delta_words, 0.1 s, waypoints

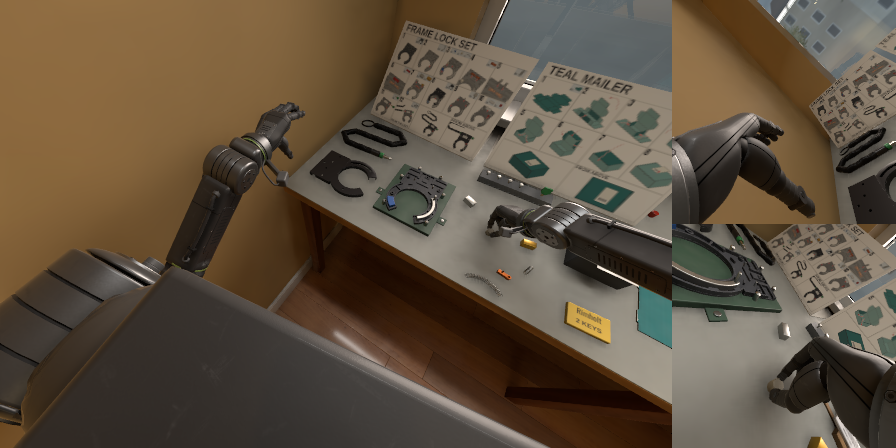R 422 568 343, 0 100 0, 7 0 100, 5, tips 13 26 104, 13 50 105, 5 37 55, -8 33 50, -18 33 45. L -96 370 483, 28 71 64, -28 70 -65, 81, tips 13 10 103, 18 -89 104, 3 -90 105, -11 -90 102, -24 -88 86. Base. Camera 1367, 0 84 54, 100 0 0

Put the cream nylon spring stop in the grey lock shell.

R left 6 up 28 away 4 close 5t502514496i503486495m500500499r500501498l500501499 L right 0t500500500 B500501500
